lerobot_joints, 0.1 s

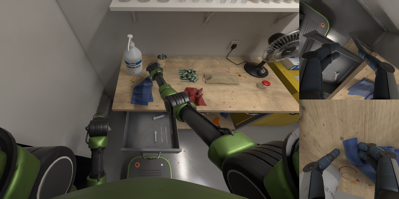R joints -18 48 35 -18 -31 -157, 813 -14 944, 24 3 -97, -97 -10 -24, 40, tips 0 -29 145, 12 28 146, -12 28 146. L joints 3 -29 141 -22 -69 -152, 351 280 982, 12 7 -99, 86 50 14, 40, tips 0 29 146, 12 -28 147, -12 -29 146. Torso joints 705. Base. Head 0 58. Camera 103 1 1697, 53 0 -85, 0 -100 0
{"right_j1.pos": -17.5, "right_j2.pos": 47.8, "right_j3.pos": 35.4, "right_j4.pos": -18.1, "right_j5.pos": -31.0, "right_j6.pos": -157.3, "right_grip.pos": 32, "right_thumb_x.pos": 0.0, "right_thumb_y.pos": -29.5, "right_thumb_z.pos": 145.4, "right_index_x.pos": 11.5, "right_index_y.pos": 28.2, "right_index_z.pos": 146.4, "right_middle_x.pos": -11.5, "right_middle_y.pos": 28.0, "right_middle_z.pos": 146.3, "left_j1.pos": 2.5, "left_j2.pos": -29.4, "left_j3.pos": 141.2, "left_j4.pos": -21.6, "left_j5.pos": -68.7, "left_j6.pos": -152.4, "left_grip.pos": 32, "left_thumb_x.pos": 0.0, "left_thumb_y.pos": 29.2, "left_thumb_z.pos": 145.7, "left_index_x.pos": 11.5, "left_index_y.pos": -28.2, "left_index_z.pos": 146.6, "left_middle_x.pos": -11.5, "left_middle_y.pos": -28.6, "left_middle_z.pos": 146.3, "t1.pos": 705.3, "forward.pos": 0.0, "left.pos": 0.0, "turn_left.pos": 0.0, "pan.pos": 0.0, "tilt.pos": 58.0}

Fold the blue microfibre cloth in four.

{"right_j1.pos": -17.5, "right_j2.pos": 48.2, "right_j3.pos": 34.7, "right_j4.pos": -18.2, "right_j5.pos": -30.7, "right_j6.pos": -157.3, "right_grip.pos": 32, "right_thumb_x.pos": 0.0, "right_thumb_y.pos": -29.8, "right_thumb_z.pos": 145.0, "right_index_x.pos": 11.5, "right_index_y.pos": 28.8, "right_index_z.pos": 146.6, "right_middle_x.pos": -11.5, "right_middle_y.pos": 28.5, "right_middle_z.pos": 146.4, "left_j1.pos": 2.5, "left_j2.pos": -29.4, "left_j3.pos": 141.2, "left_j4.pos": -21.6, "left_j5.pos": -68.7, "left_j6.pos": -152.4, "left_grip.pos": 32, "left_thumb_x.pos": 0.0, "left_thumb_y.pos": 29.5, "left_thumb_z.pos": 145.9, "left_index_x.pos": 11.5, "left_index_y.pos": -28.1, "left_index_z.pos": 146.8, "left_middle_x.pos": -11.5, "left_middle_y.pos": -28.9, "left_middle_z.pos": 146.3, "t1.pos": 705.3, "forward.pos": 0.0, "left.pos": 0.0, "turn_left.pos": 0.0, "pan.pos": 0.0, "tilt.pos": 58.0}
